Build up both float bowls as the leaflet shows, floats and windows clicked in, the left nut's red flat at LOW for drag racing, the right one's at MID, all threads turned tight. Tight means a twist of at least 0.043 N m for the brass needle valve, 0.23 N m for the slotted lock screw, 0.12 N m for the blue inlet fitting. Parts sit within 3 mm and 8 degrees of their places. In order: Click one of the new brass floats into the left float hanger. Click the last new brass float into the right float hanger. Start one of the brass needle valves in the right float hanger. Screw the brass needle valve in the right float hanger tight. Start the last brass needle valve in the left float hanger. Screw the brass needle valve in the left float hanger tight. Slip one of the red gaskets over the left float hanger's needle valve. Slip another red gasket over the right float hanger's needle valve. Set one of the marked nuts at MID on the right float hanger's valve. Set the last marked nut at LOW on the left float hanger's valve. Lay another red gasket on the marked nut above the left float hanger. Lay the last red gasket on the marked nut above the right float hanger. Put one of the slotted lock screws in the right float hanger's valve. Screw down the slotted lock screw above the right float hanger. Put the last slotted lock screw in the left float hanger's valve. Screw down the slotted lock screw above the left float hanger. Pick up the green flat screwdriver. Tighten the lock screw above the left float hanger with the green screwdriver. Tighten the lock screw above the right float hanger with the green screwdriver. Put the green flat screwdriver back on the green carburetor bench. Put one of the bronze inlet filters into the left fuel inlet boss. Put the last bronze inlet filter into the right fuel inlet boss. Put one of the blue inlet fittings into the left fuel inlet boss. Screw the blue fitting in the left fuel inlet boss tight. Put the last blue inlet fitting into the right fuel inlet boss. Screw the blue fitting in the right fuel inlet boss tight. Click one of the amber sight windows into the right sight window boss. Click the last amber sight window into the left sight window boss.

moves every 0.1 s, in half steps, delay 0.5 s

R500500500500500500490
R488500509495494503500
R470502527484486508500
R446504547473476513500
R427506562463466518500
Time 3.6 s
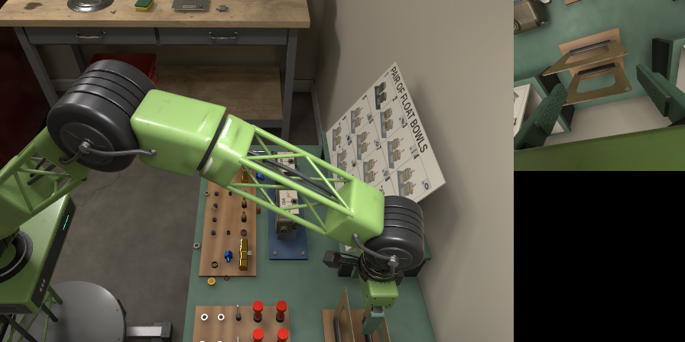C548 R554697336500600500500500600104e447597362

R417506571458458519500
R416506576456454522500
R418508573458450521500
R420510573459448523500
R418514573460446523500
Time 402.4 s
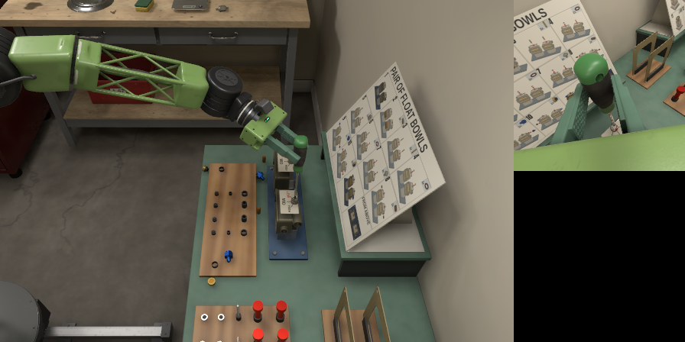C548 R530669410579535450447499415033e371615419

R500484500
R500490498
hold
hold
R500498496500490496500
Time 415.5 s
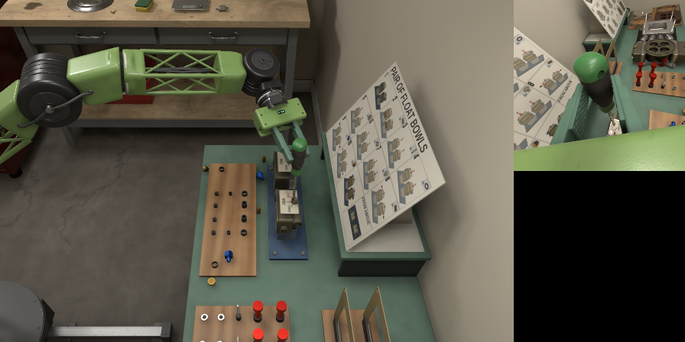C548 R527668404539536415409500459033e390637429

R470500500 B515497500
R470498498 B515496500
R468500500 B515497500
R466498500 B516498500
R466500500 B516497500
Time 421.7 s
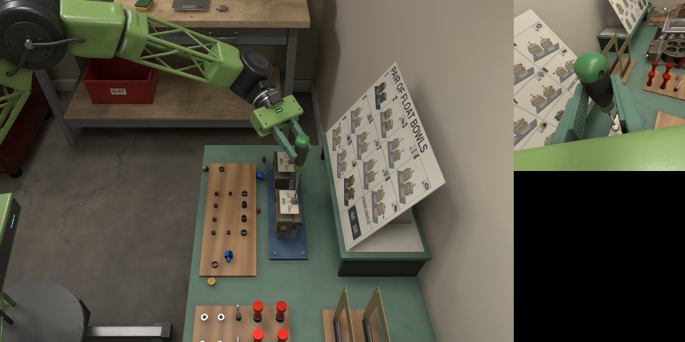C548 R529668409551536422417500445033e396597427

hold
hold
R500500500
R500494500
R500492500
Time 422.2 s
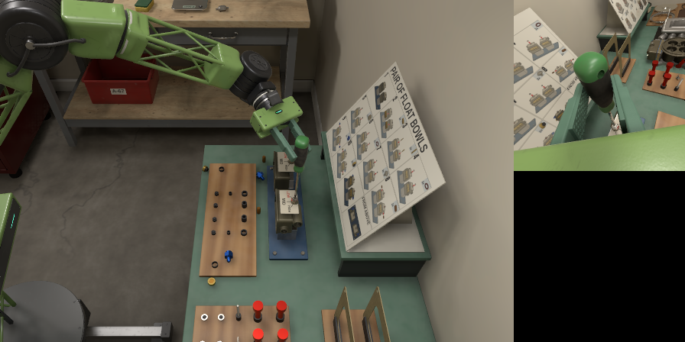C548 R529669409552536422417500445033e396598427

hold
hold
hold
R500502500
R500504500
R500506500
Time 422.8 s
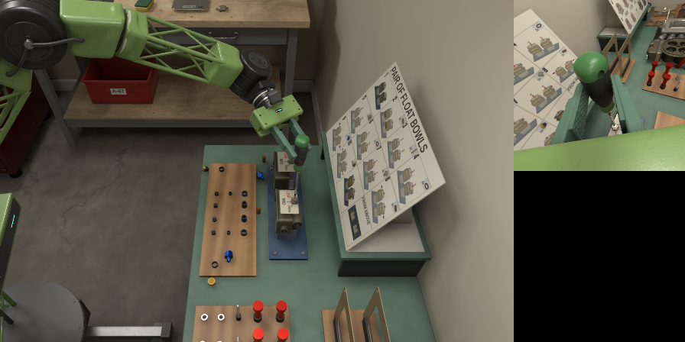C548 R529668409551536422417500445033e396597427

R500504500
R500504500
R500506500
R500508500
hold
hold
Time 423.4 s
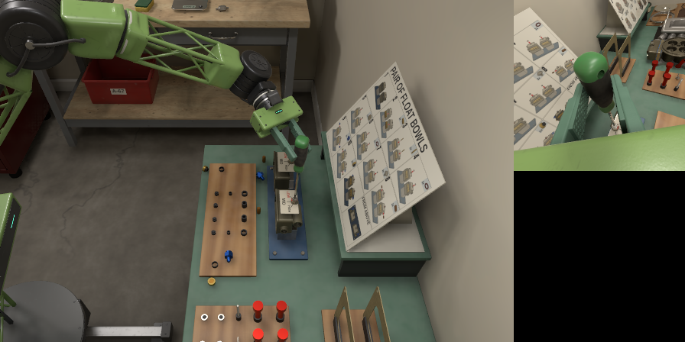C548 R529669409551536422417500445033e396598427

R500508498500516502500
R498506496500532502500
R498506498500538500500
R494502496500540498500
R494502498500540498500
R494502498502540498500
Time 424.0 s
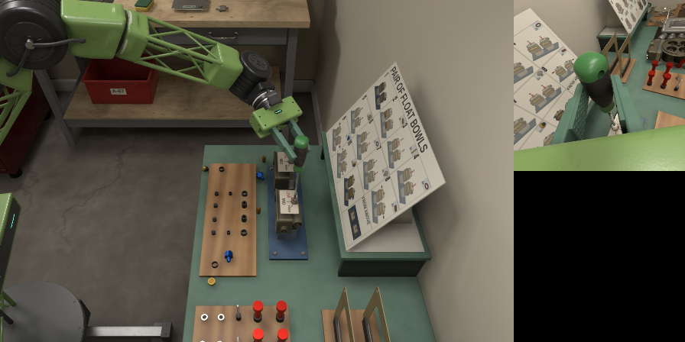C548 R529669409552536422417500445033e396598427

R496504500500528498500
hold
hold
hold
R496502498500528498500
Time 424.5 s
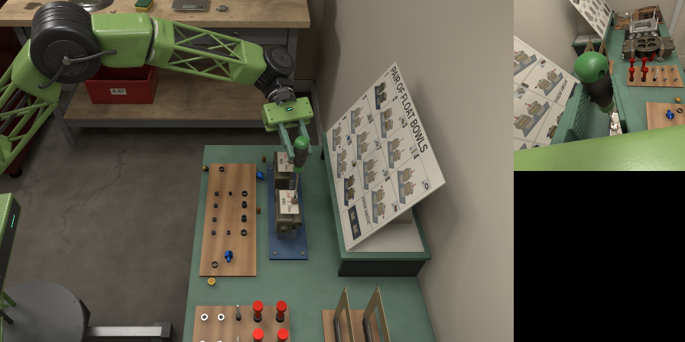C548 R527670408523536410403499475033e408610432

R494502498500546498500
R496502498500536500500
hold
hold
hold
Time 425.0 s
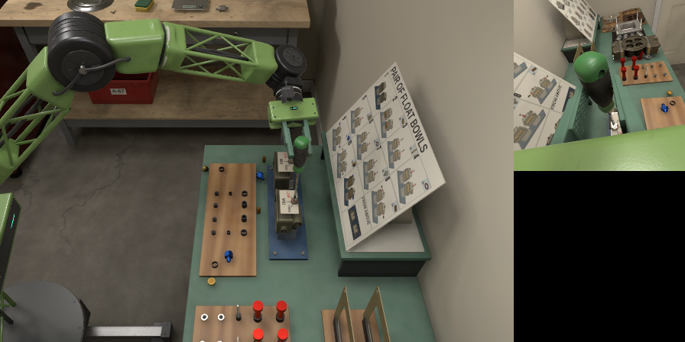C548 R527670408514536408401499485033e412615433

R496502500500526500500
R492502501500542498500
R496502500500530500500
hold
hold
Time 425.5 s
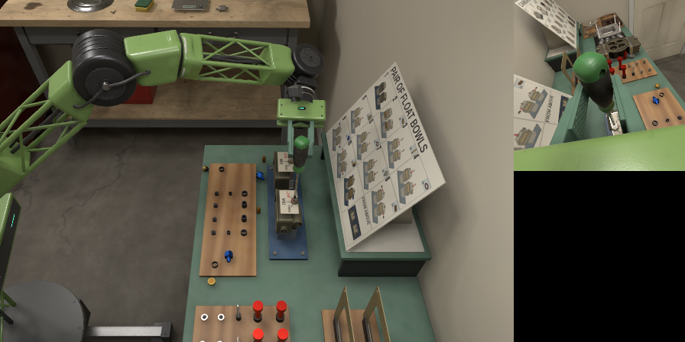C548 R526670408495536407400500505033e421625434

R498502500500504500500
hold
R500502500500498500500
R502502500502492500500
R502498500502492500500
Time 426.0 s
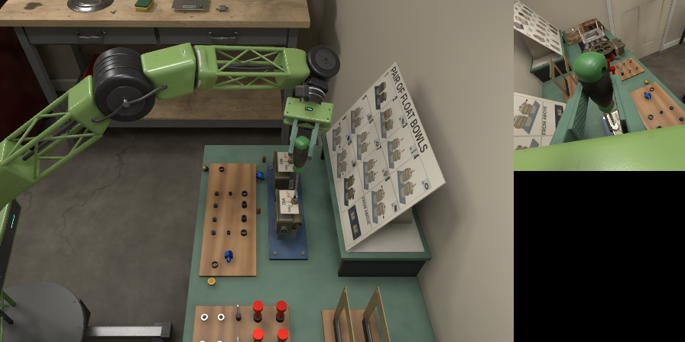C548 R525670408479536409403500523033e428636434

R500492502
R500486502
R500484500
R500490500
hold
hold
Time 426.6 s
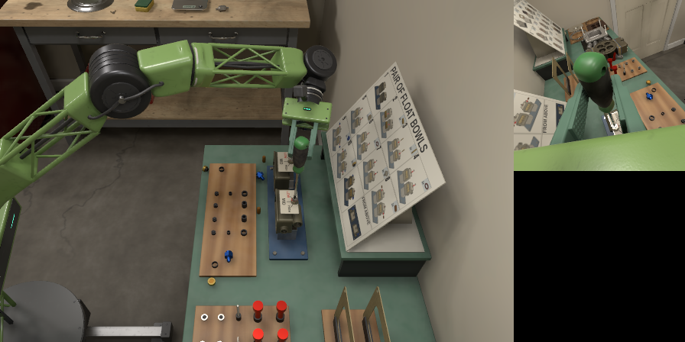C548 R525670408482536408402500519033e427633434

hold
R486498499493488511500
R470498498483476521500
R458494501482468525500
R458498501482462527500
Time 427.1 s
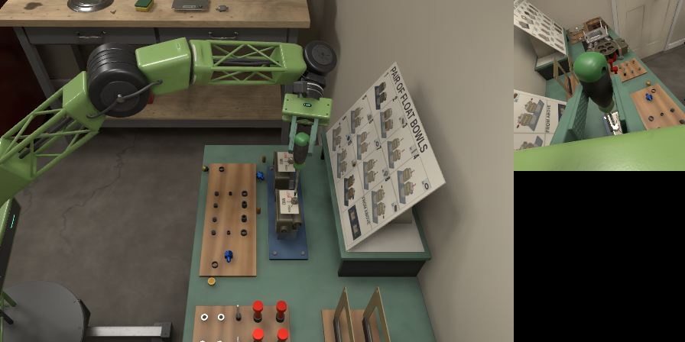C548 R526667408482537409402500519033e426633434

R456498507480458529500
R455502513480454533500
R457508519480448535500
R460510527480446537500
R466516536480444537500
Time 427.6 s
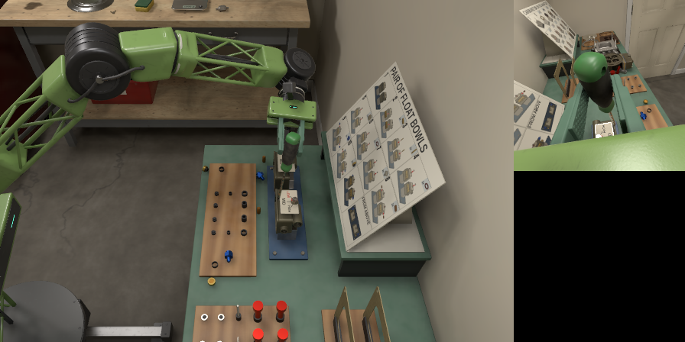C548 R519667408496523403401486500033e418622435

R473522548480442537500
R474524556482442535500
R478530562482442535500
R483532567480442535500
R483534569480442535500
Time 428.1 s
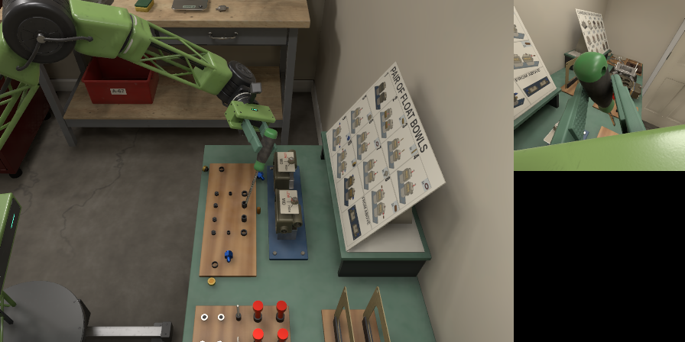C548 R507668413539509408422451462033e396600435

R481536571480442535500
R479536574478442536500
R479536576476442534500
R477536576474440532500
R477538578472440530500
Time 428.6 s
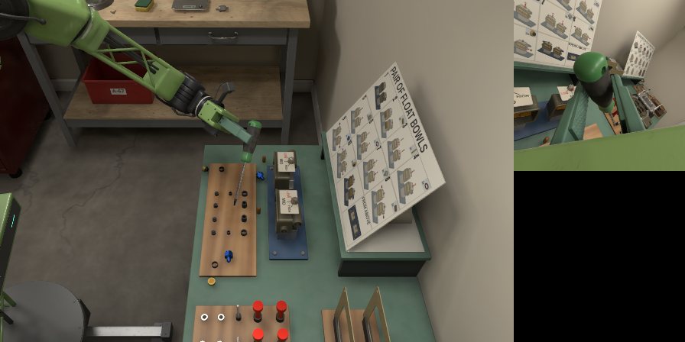C548 R501677430579514440472422444033e378587434

R477538578472442530500
R477538578470442528500
R475536576468442526500
R475536574466442524500
R475536574465442520500
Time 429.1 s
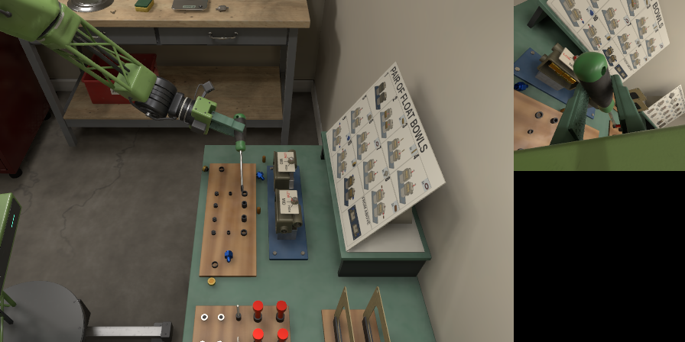C548 R494687451593533484526410465033e367579430

R477536572463442519500
R480538565461444519500
R482544557459446519500
R485550547459448517500
R488554537457450515500
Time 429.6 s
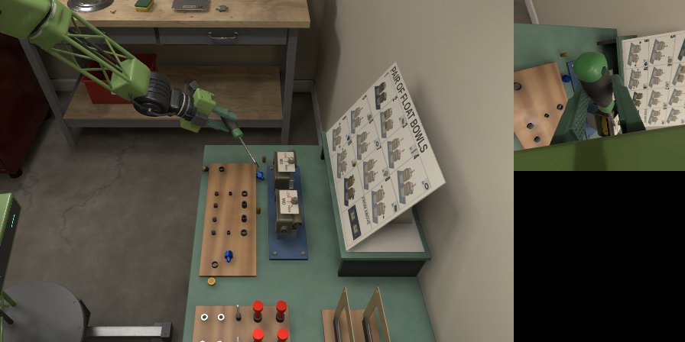C548 R486698472580557518554418517033e364577428

R494560524453452515500
R495568512451452515500
R496574502451454515500
R498572498453460515500
R500568498463468511500
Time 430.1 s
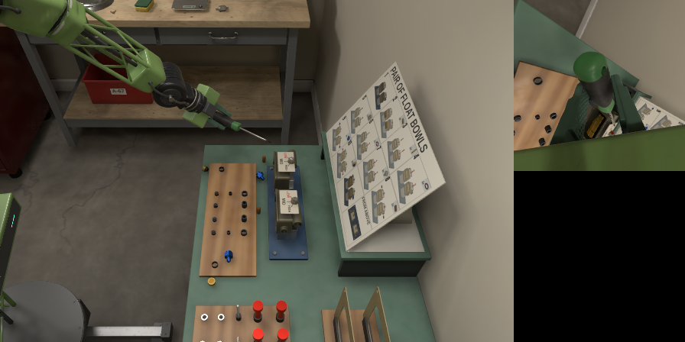C548 R480712487555579528543445571033e369581432

R500560498472476508500
R500550498482486505500
R500544500492494503500
R498536498498498500500
R500528500
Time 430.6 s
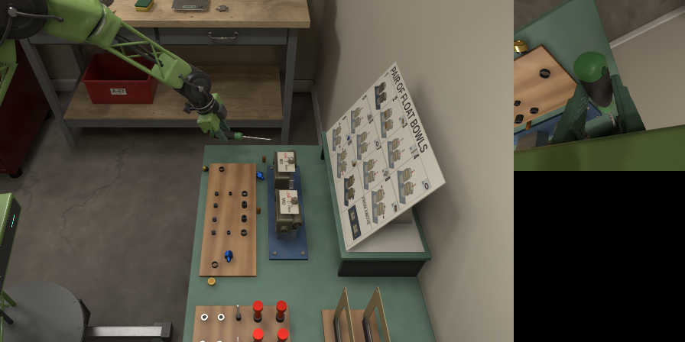C548 R478731490534594507510489599033e381592443

R500514500
hold
R500498500
hold
hold
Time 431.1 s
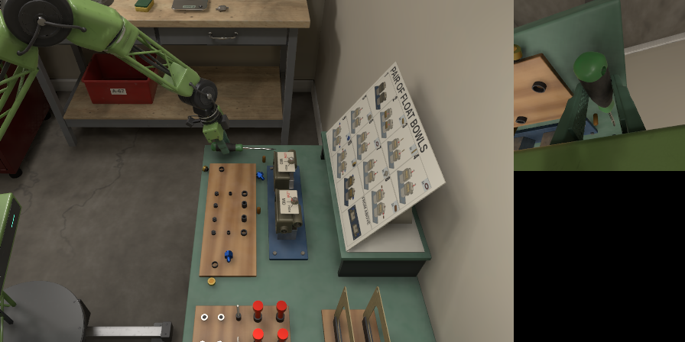C548 R478744489531595500501500600033e389600450

R500502500
R500504500
R500506500
R500504500
R500504500
R500504500500500500517
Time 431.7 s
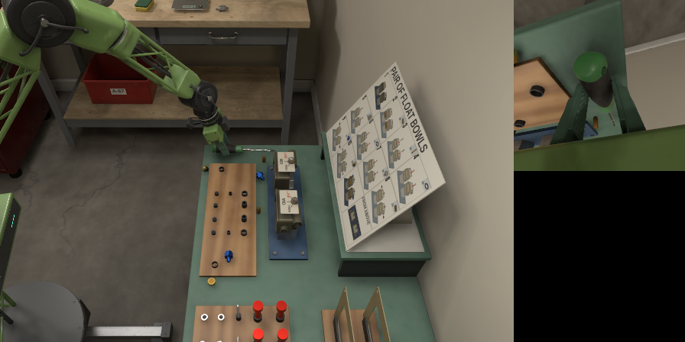C548 R478745489531595500501500600033e390601450

hold
hold
hold
hold
hold
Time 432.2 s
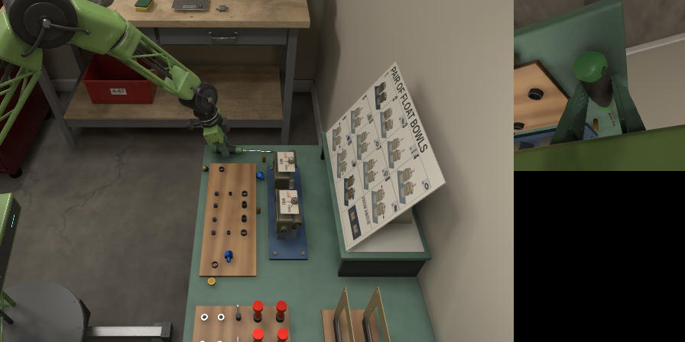C548 R478746489531595500501500600033e390601450

R494476500
R494452496500500498468
R529444484500500494500
R572454473499500492500
R598470467499500490500
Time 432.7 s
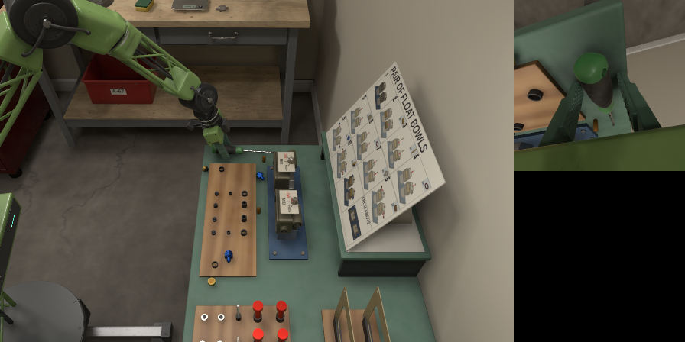C548 R478747489531595500501500600050e390601451

R604478467501498488500
R594492470501498488500
R577504477499500490500
R549518489
R528526496
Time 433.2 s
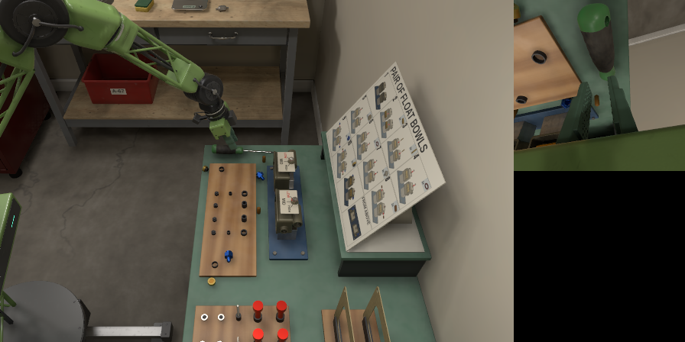C548 R488735485535594500501500600019e388598446

R510518499
hold
R500498500
hold
R502504500
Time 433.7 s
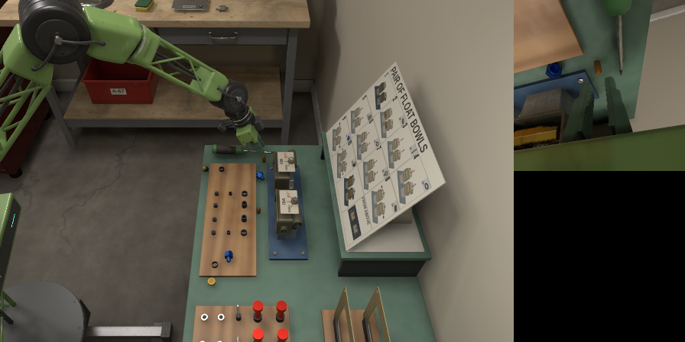C548 R508736479542591500500500600018e399605442

R506514500
R512526501
R514530501
R512526499
R506514500
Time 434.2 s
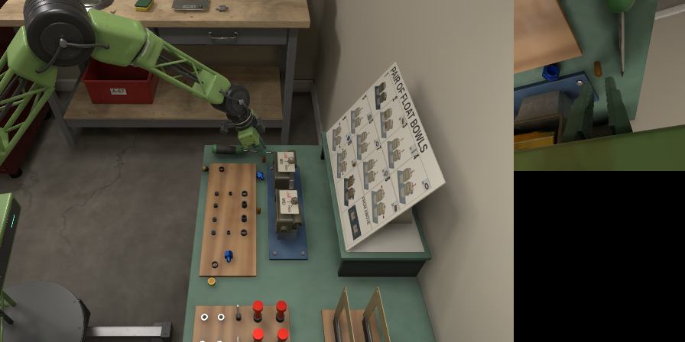C548 R509738479542591500500500600018e401607443

hold
hold
R500500500500498500490
hold
hold
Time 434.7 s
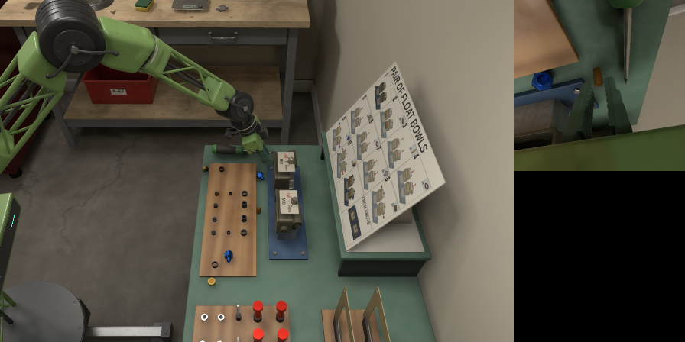C548 R512744479542591500500500600018e405611444

hold
hold
R500500500500502500497
hold
hold
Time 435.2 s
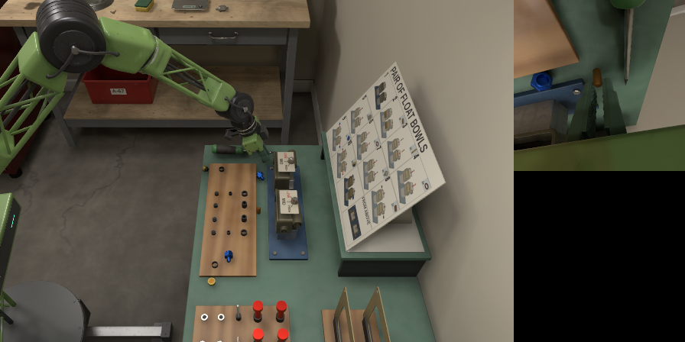C548 R512744479542591500499500600011e405611444

hold
R502478500494494500500
R506460500484484503500
R510462497470470508500
R514478495455458513500
R516486493449454517500
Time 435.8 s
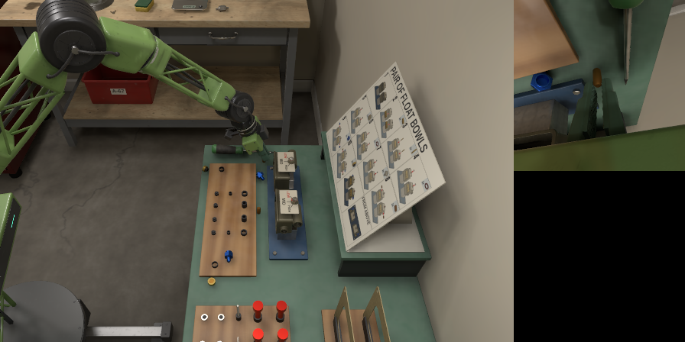C548 R512744479542591500500500600010e405611444

R518484495447454520500
R518486495447456522500
R516486495448458526500
R518486493446458528500
R518484495446460532500
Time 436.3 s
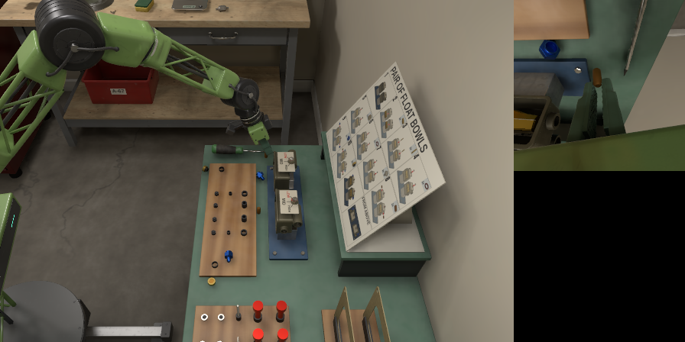C548 R514737478538592488478521595010e404612446

R518482493446464534500
R519482491446468538500
R520482495447472542500
R520482495447476544500
R520480493449482546500
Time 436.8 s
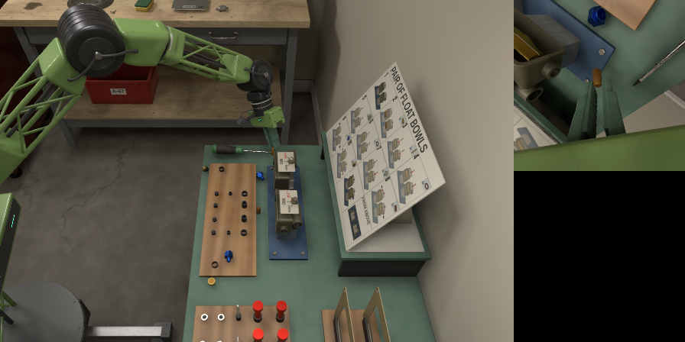C548 R519732476529586458435550557010e410623456

R520480493451490547500
R517484487459496543500
R514486477470500534500
R508488467481502519500
R504498468
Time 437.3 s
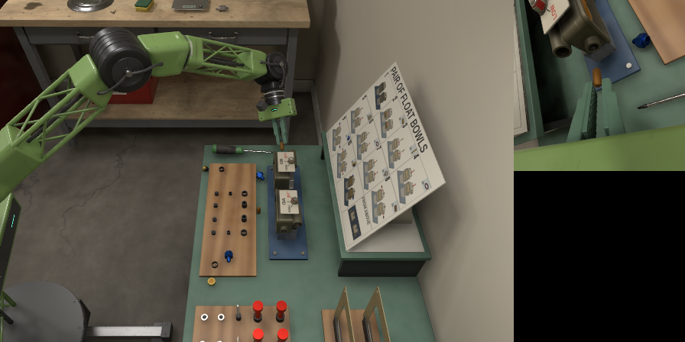C548 R524727475517566426407535510010e419644468

R500498478496500502500
R501500492
hold
hold
hold
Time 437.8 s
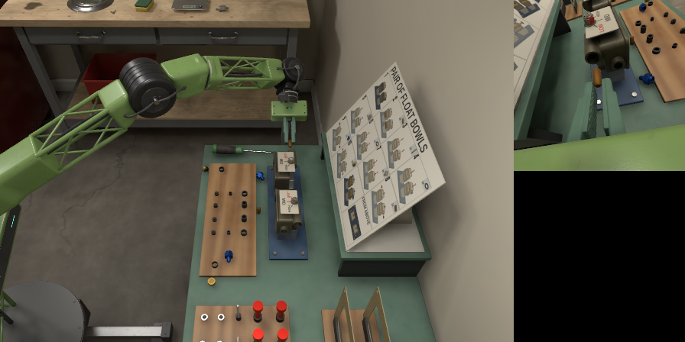C548 R528722471502544410400502499010e429667472

R500500496496500498500
R501498490494502498500
R501498488
R501500488
R499498490
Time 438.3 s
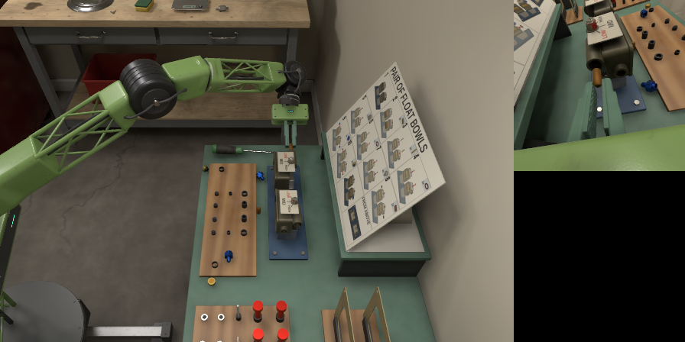C548 R528722467500542409400500500010e430667471

R501500490
R501500488
R499500488
R499500490
R499500490
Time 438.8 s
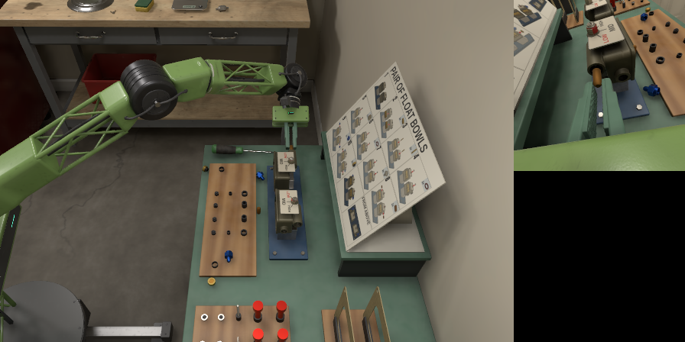C548 R528722465500539408400501500010e430667470

R501500488
R501498488
hold
hold
R500500498
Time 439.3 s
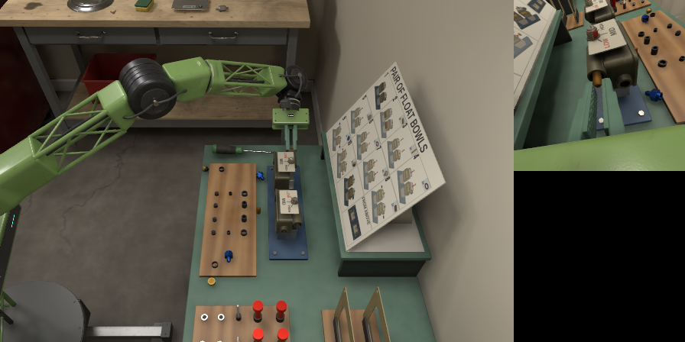C548 R528722462500539408400501500010e430664468

R500500500500500500507
hold
hold
hold
R500502498
hold
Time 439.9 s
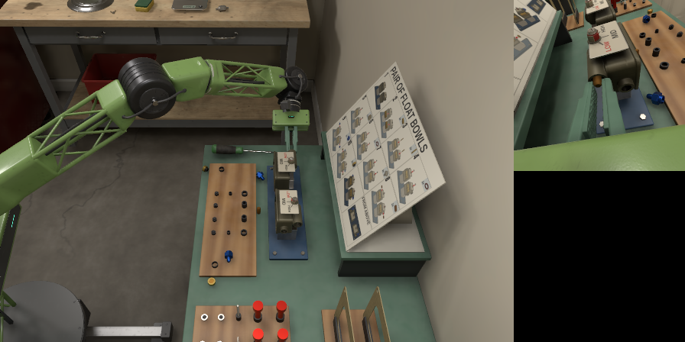C548 R528722460500539408400501500010e430663467

R502502500
R500502506
R501502514
R499500512
hold
R500500500500500500490
hold
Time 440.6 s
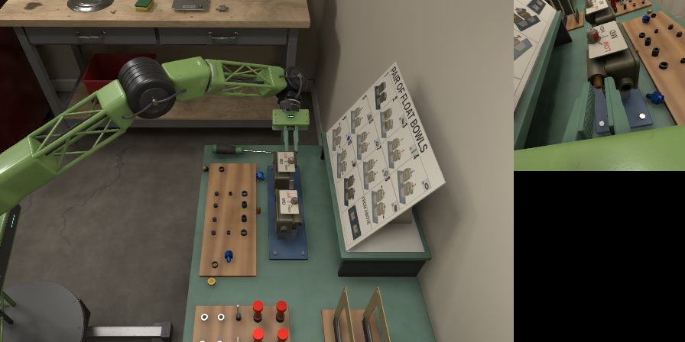C548 R528722461500539408400501500017e430663467

hold
R500498500
hold
R500500498
R500500494
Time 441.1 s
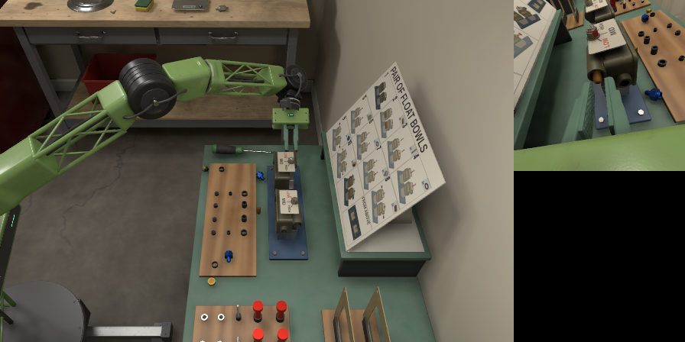C548 R528722463500539408400501500014e430665469

R499500492
R500500494
R502500496
hold
hold
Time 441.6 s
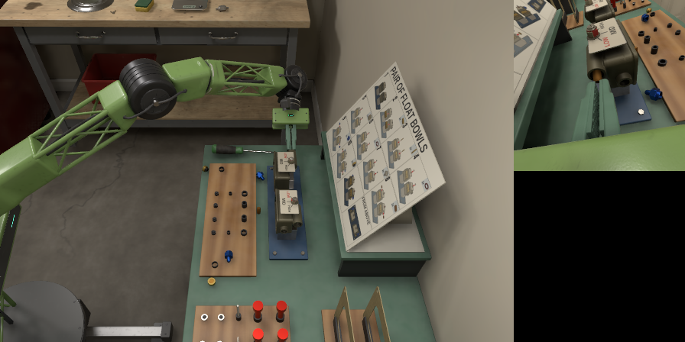C548 R528722462500539408400501500004e430665469

hold
R497490518500498500500
R490478533500496502514
R477462514500490502500
R467450482502484504500
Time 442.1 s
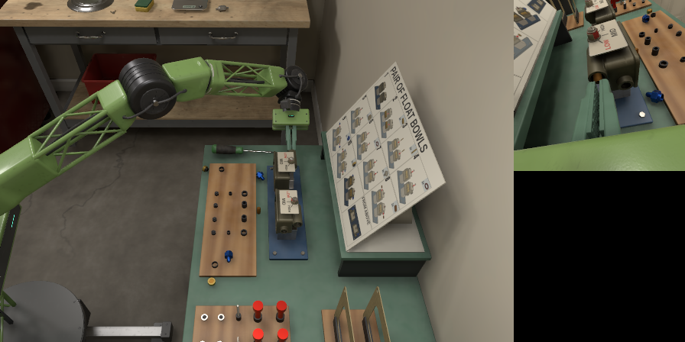C548 R528722461500539408400501500004e430664468

R458440467504482504500
R458442467508480501500
R456440465510480501500
R453442461512480501500
R455456457514480499500
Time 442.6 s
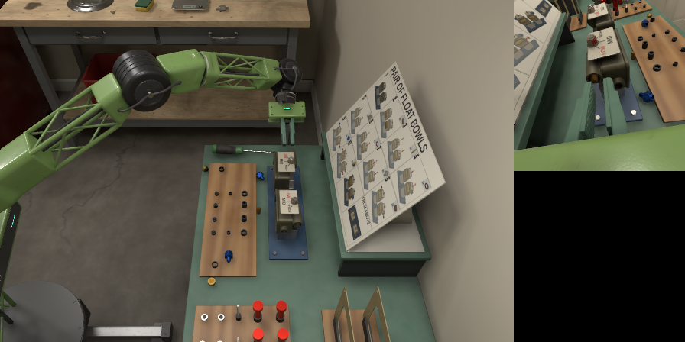C548 R525716464505539408400499495018e427659470

R455476451516480501500
R460522447518478505500
R470568446519478507500
R481592449517480509500
R485598455517484511500
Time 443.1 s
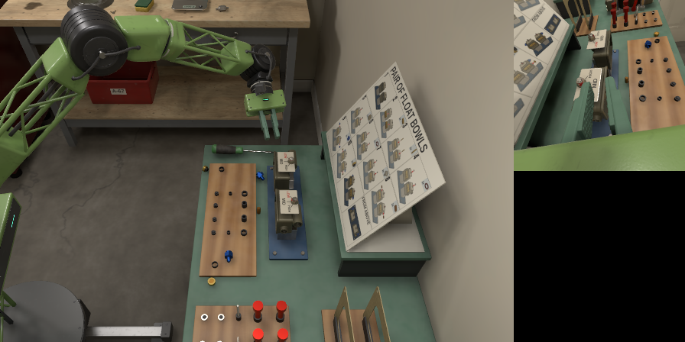C548 R513700454522546414403499475018e409624459

R487600457519488511500
R489592461517490509500
R496578464513494507500
R502560468510496505500
R508540473
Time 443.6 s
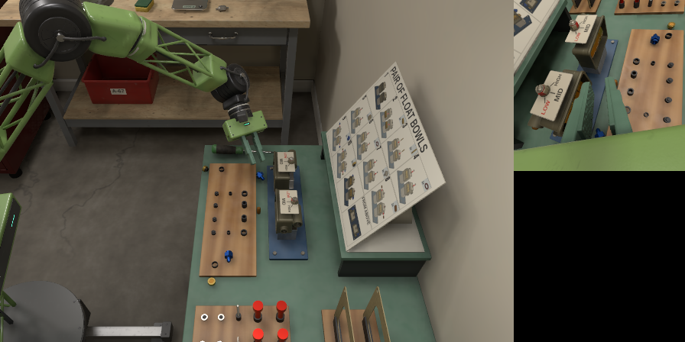C548 R504714439535560428410500456018e398606446

R509524481
hold
hold
hold
hold
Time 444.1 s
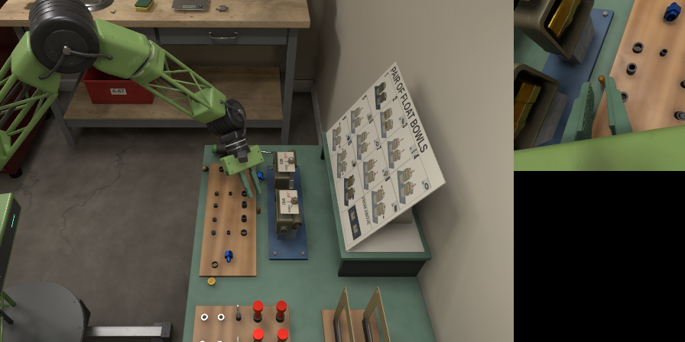C548 R503735429535570438413500450018e404608439

R500500504 B500500499
R497500514500498500500 B500500496
R494500530500496500500 B500500491
R493500545500494500500 B500500487
R492500553500492500500 B500500484
R491500553500494500500 B500500482
